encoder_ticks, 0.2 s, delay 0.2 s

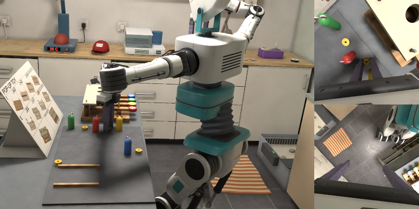R joints -9 118 35 107 -56 103 -148, 346 -372 312, 0 0 -100, 0 100 0, 128. L joints 66 86 -80 131 -100 81 61, 309 351 21, 0 0 -100, 26 -97 0, 25. Torso joints 338. Base. Camera -763 1410 693, 57 -75 -35, -78 -63 7
1945,3389,2445,3264,1414,3218,360,128,2804,3027,1140,3540,910,2973,2740,25,338,0,0,2048

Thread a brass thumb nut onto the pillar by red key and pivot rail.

1945,3388,2445,3264,1414,3218,360,128,2811,3029,1148,3543,920,2983,2739,1,338,0,0,2048
